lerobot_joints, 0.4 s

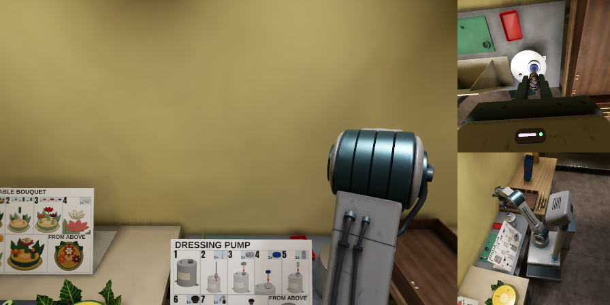R joints 18 25 -25 98 12 60 -41, 463 -303 286, 0 1 -100, -11 -99 -1, 20. Torso joints 535. Base. Camera 14 140 814, 87 -9 -48, -11 -99 0
{"j1.pos": 17.9, "j2.pos": 25.4, "j3.pos": -25.2, "j4.pos": 97.7, "j5.pos": 12.4, "j6.pos": 60.1, "j7.pos": -41.1, "grip.pos": 19, "t1.pos": 535.2, "forward.pos": 0.0, "left.pos": 0.0, "turn_left.pos": 0.0}

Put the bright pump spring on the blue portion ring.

{"j1.pos": 17.7, "j2.pos": 25.1, "j3.pos": -25.4, "j4.pos": 99.6, "j5.pos": 12.0, "j6.pos": 58.1, "j7.pos": -41.2, "grip.pos": 13, "t1.pos": 535.2, "forward.pos": 0.0, "left.pos": 0.0, "turn_left.pos": 0.0}
